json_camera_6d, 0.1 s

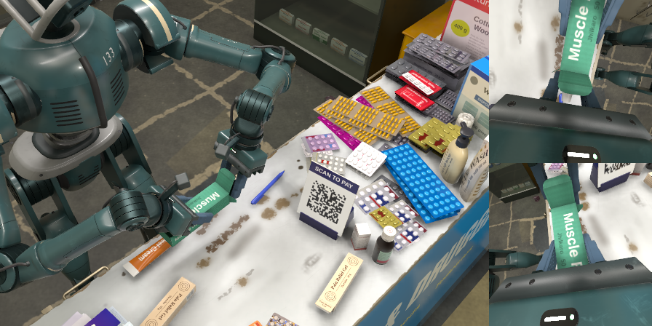R -99 100 1211, 54 6 84, 68 55 -48, 47. L -34 53 1244, -27 79 55, -67 -56 49, 35. Base. Camera 1955, 3 -68 -73
{"right": {"position": [-0.099, 0.100, 1.211], "rotation": [0.490, -0.834, -0.251, 0.685, 0.547, -0.481], "gripper": 0.047}, "left": {"position": [-0.034, 0.053, 1.244], "rotation": [-0.695, 0.236, -0.679, -0.668, -0.561, 0.489], "gripper": 0.035}, "base": [0.000, 0.000, 0.000]}

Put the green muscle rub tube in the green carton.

{"right": {"position": [-0.099, 0.100, 1.210], "rotation": [0.489, -0.835, -0.251, 0.686, 0.547, -0.480], "gripper": 0.044}, "left": {"position": [-0.027, 0.047, 1.250], "rotation": [-0.674, 0.170, -0.719, -0.668, -0.556, 0.494], "gripper": 0.035}, "base": [0.000, 0.000, 0.000]}
